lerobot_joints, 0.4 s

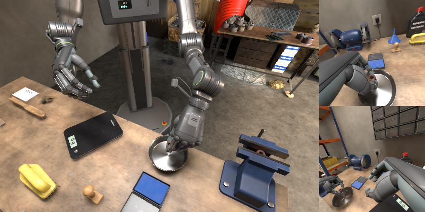R joints 14 24 136 16 -81 68, 617 -266 1138, 52 53 -67, 81 -55 20, 30, tips 18 32 148, 25 79 149, 5 80 149, -15 81 145, -33 83 130. L joints 54 -3 50 32 -65 -8, 811 -54 976, -14 -35 -93, -88 47 -5, 9, tips 18 -36 147, 19 -73 149, 8 -53 75, -12 -51 67, -26 -49 61. Torso joints 855. Camera 1081 -176 1463, -67 21 -71, 31 95 -1
{"right_j1.pos": 14.3, "right_j2.pos": 23.6, "right_j3.pos": 136.1, "right_j4.pos": 16.3, "right_j5.pos": -81.3, "right_j6.pos": 68.5, "right_grip.pos": 26, "right_thumb_x.pos": 17.8, "right_thumb_y.pos": 31.8, "right_thumb_z.pos": 147.6, "right_index_x.pos": 24.9, "right_index_y.pos": 79.3, "right_index_z.pos": 149.3, "right_middle_x.pos": 4.9, "right_middle_y.pos": 80.0, "right_middle_z.pos": 148.9, "right_ring_x.pos": -14.7, "right_ring_y.pos": 80.6, "right_ring_z.pos": 144.7, "right_little_x.pos": -32.8, "right_little_y.pos": 83.0, "right_little_z.pos": 130.1, "left_j1.pos": 54.0, "left_j2.pos": -3.0, "left_j3.pos": 50.1, "left_j4.pos": 32.1, "left_j5.pos": -64.7, "left_j6.pos": -7.8, "left_grip.pos": 8, "left_thumb_x.pos": 18.2, "left_thumb_y.pos": -36.4, "left_thumb_z.pos": 147.3, "left_index_x.pos": 18.9, "left_index_y.pos": -73.5, "left_index_z.pos": 149.0, "left_middle_x.pos": 7.8, "left_middle_y.pos": -53.3, "left_middle_z.pos": 74.8, "left_ring_x.pos": -11.8, "left_ring_y.pos": -50.6, "left_ring_z.pos": 67.0, "left_little_x.pos": -26.0, "left_little_y.pos": -49.0, "left_little_z.pos": 60.9, "t1.pos": 854.7}

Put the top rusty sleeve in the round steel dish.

{"right_j1.pos": 14.3, "right_j2.pos": 23.6, "right_j3.pos": 136.0, "right_j4.pos": 16.3, "right_j5.pos": -81.3, "right_j6.pos": 68.5, "right_grip.pos": 26, "right_thumb_x.pos": 17.9, "right_thumb_y.pos": 31.5, "right_thumb_z.pos": 147.6, "right_index_x.pos": 24.8, "right_index_y.pos": 79.5, "right_index_z.pos": 149.3, "right_middle_x.pos": 4.9, "right_middle_y.pos": 80.1, "right_middle_z.pos": 148.9, "right_ring_x.pos": -14.8, "right_ring_y.pos": 80.6, "right_ring_z.pos": 144.7, "right_little_x.pos": -32.6, "right_little_y.pos": 83.4, "right_little_z.pos": 130.0, "left_j1.pos": 53.9, "left_j2.pos": -3.3, "left_j3.pos": 43.6, "left_j4.pos": 33.7, "left_j5.pos": -59.1, "left_j6.pos": -11.7, "left_grip.pos": 0, "left_thumb_x.pos": 19.1, "left_thumb_y.pos": -47.2, "left_thumb_z.pos": 144.4, "left_index_x.pos": 20.0, "left_index_y.pos": -63.0, "left_index_z.pos": 145.9, "left_middle_x.pos": 7.7, "left_middle_y.pos": -52.8, "left_middle_z.pos": 75.4, "left_ring_x.pos": -12.0, "left_ring_y.pos": -50.9, "left_ring_z.pos": 66.9, "left_little_x.pos": -25.5, "left_little_y.pos": -49.0, "left_little_z.pos": 60.8, "t1.pos": 854.7}
